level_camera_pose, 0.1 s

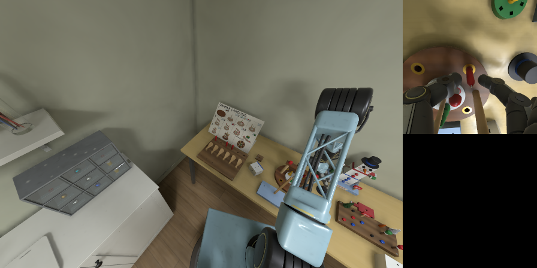R 739 888 434, 4 100 -6, 75 -7 -66, 28, tips 0 -26 175, 30 122 159, 0 25 178, -30 122 159. Base. Camera 1760, 0 73 68, 100 0 0
R685722359504600494575493434028t500500500i500500500m500500500r500500500 B500500500

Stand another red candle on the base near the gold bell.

R684716359504600494575493434028t500499500i500502498r500502499
